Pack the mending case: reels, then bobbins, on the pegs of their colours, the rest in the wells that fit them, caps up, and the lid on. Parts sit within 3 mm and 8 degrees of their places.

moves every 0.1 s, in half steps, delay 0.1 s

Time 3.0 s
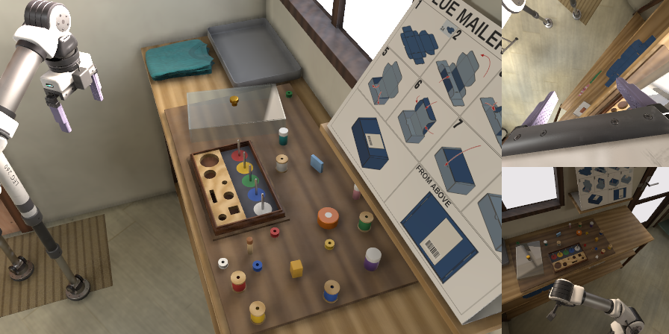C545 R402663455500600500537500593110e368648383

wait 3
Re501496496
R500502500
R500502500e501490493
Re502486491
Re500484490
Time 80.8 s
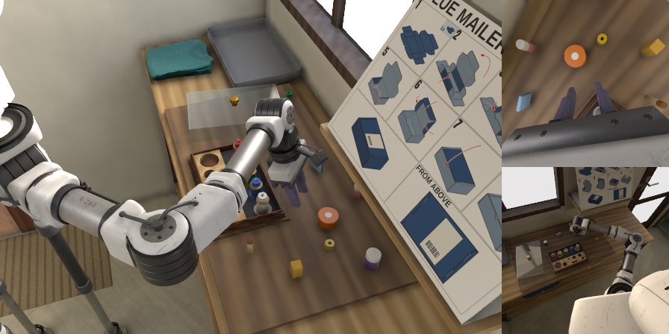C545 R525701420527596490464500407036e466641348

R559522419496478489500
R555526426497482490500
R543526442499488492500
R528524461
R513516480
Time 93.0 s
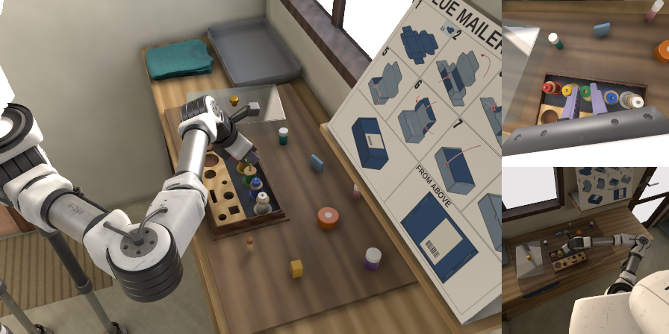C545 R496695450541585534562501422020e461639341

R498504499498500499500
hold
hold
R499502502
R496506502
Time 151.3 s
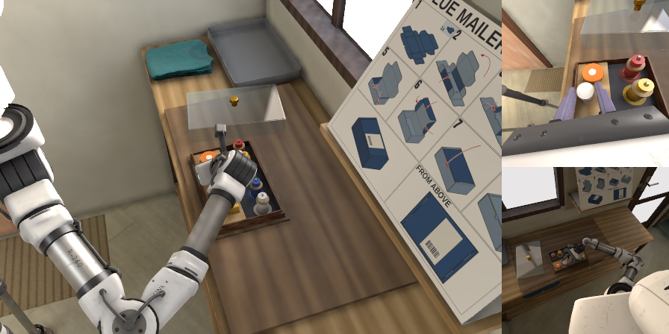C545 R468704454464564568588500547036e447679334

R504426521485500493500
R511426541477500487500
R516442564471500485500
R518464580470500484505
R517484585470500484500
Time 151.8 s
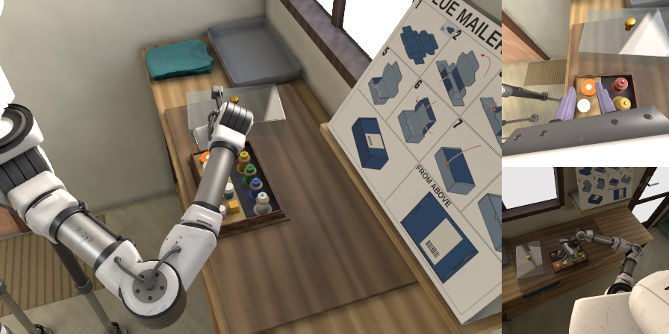C545 R470688462469577556588500547036e462659343

R519500583470500484500
R521510580468500482500
R521516580468500482500
R519518579469502481500
R520518582471502482500
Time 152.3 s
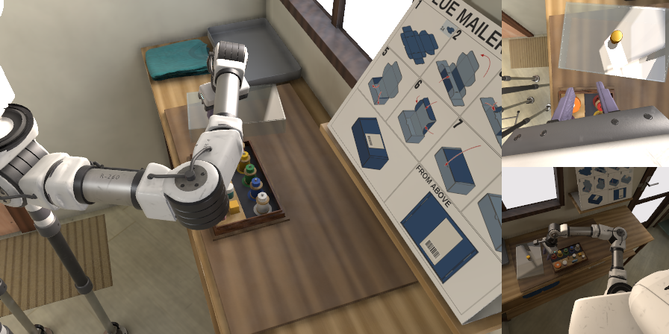C545 R476688484483594530588501548041e477637376

R522520586470500484500
R520520587471500485500
R520520584476500486500
R517516569483500489500
R512512550489500494500
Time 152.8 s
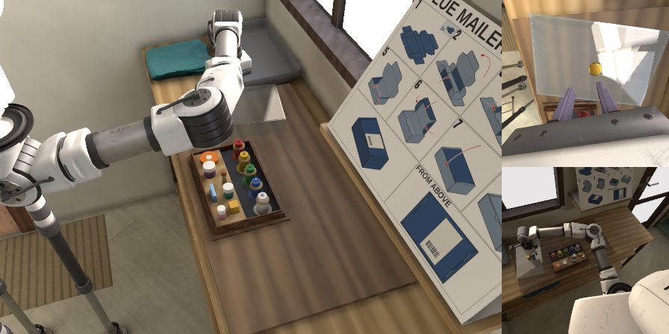C545 R481693507497600504588500547041e477630413

R508508529
hold
hold
hold
hold
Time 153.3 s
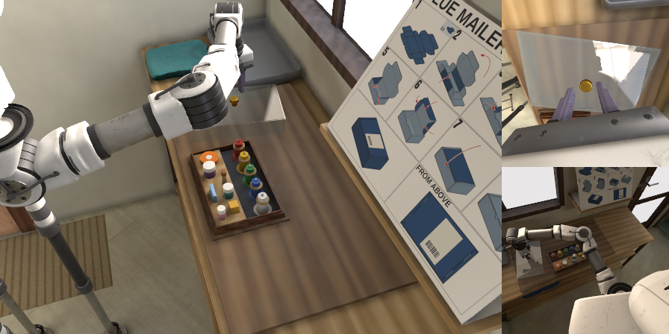C545 R483694514500600499588500547041e474631424

R502512497
R505526494
R505534497
R503532500
R500524500
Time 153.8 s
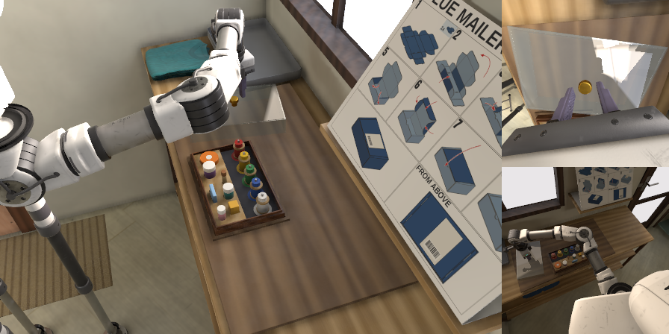C545 R484699513500600500588500547041e475633423

R500514500
R500506500
hold
R500500500500500500477
hold
hold
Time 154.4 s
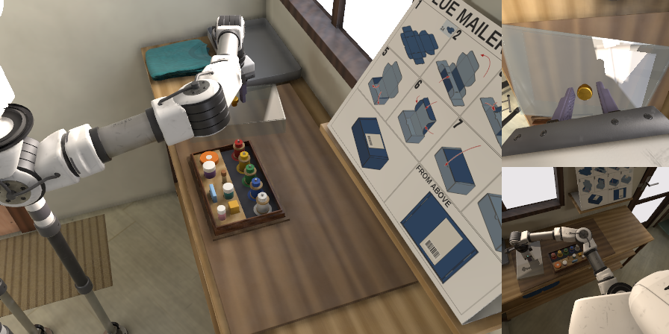C545 R484702513500600500588500547041e475634423

hold
hold
hold
R500496500
R501480498
R501456496501504498490
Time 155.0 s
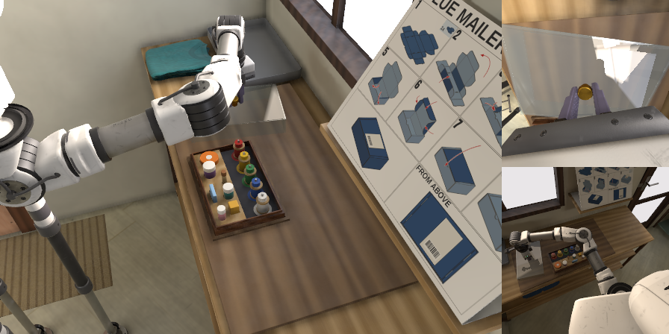C545 R484702513500600500588500547025e475634423

R498434486501518498500
R498424473500530500500
R498432460499534502500
R501448450500536500500
R499462446500536500500
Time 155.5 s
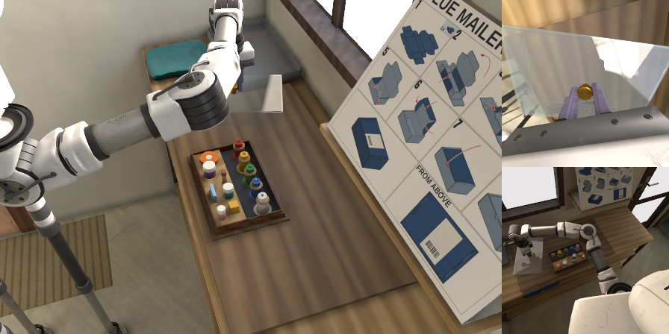C545 R484687508500600500596500530025e475626417

R500472442500536500500
R500482442500534500500
R502486443499534502500
R499492443499536502500
R499496443500536500500e499492443
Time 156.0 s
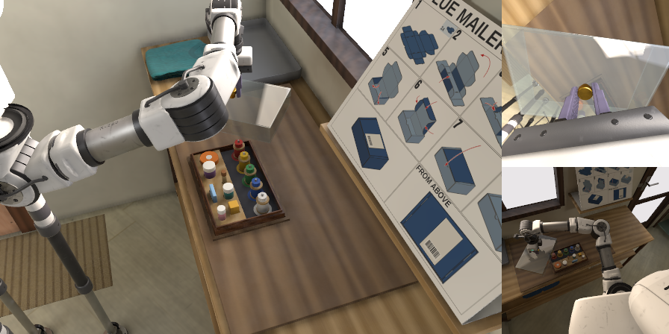C545 R484681492500600500600500496025e475619402

R499498443500536500500e502508443
R502500443499536502500e503518444
R502502443499536502500e499510443
R502502443500536500500
R501502440500536500500
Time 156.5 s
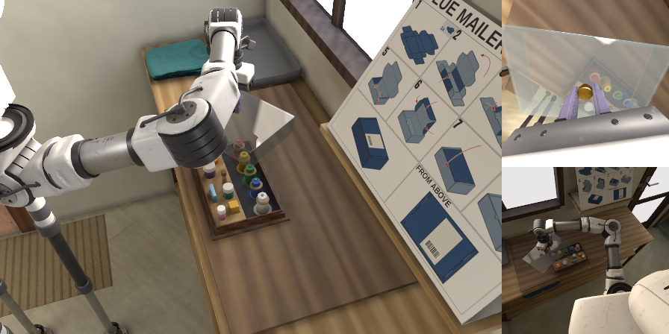C545 R484681477500600500592500462025e475620387

R500502439500534500500
R501502434500534500500
R500504432500536500500
R500504426499536502500e483518428
R501504424499530502500e484532429
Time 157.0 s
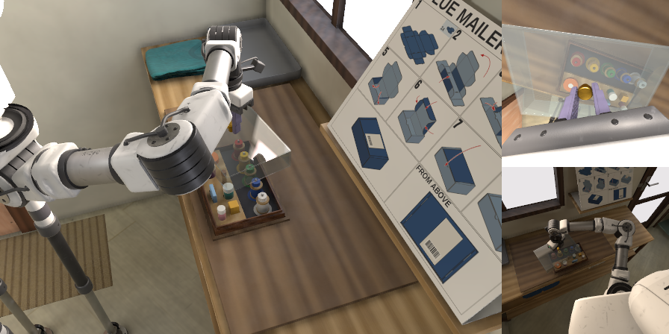C545 R484682460500600500574500433025e471617370

R503504438500520500500
R501500457500510500500
R499498479
hold
hold
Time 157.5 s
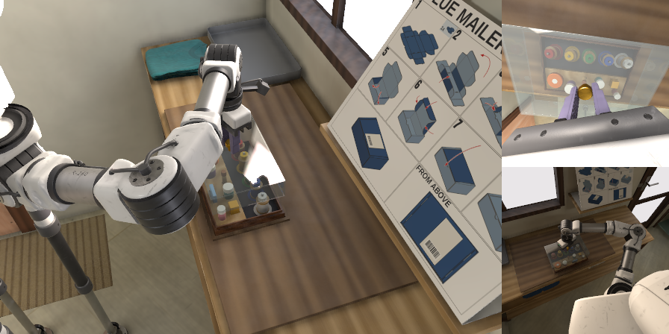C545 R484683446500600500562500422025e467621357

hold
R502508497
R504518495501502498500
R504530495
R500536497
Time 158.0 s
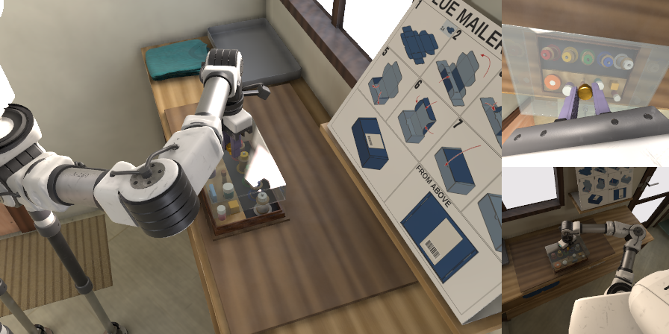C545 R485686445501600501562500421025e467622356

R500534500
R500528500
R500522500
R500518500
R500514500
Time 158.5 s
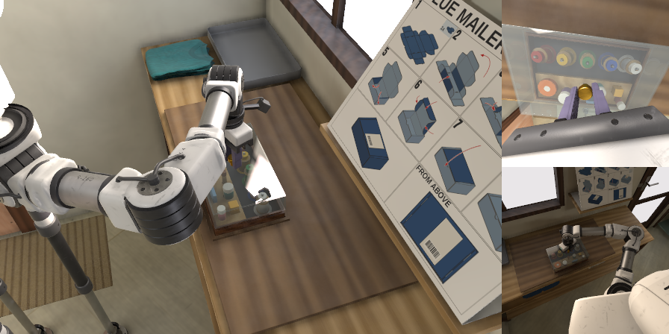C545 R485695445501600501562500421025e468626356

R500512500
R500506500
hold
hold
R500502500500500500515
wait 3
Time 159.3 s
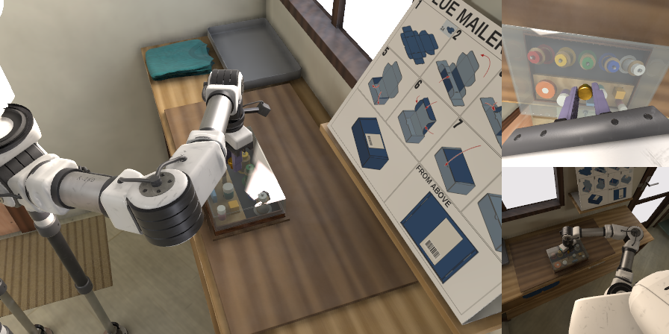C545 R485697445501600501562500421025e468627356

hold
hold
R500492500
R500476500
R496456499500500500540
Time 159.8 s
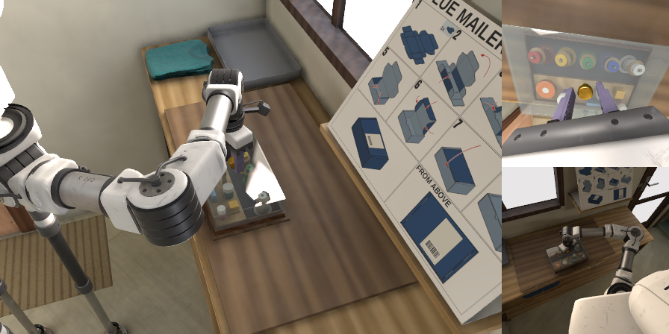C545 R485696445501600501562500421040e468627356

R491436495
R479422491
R466420486
R460426483
R461436485
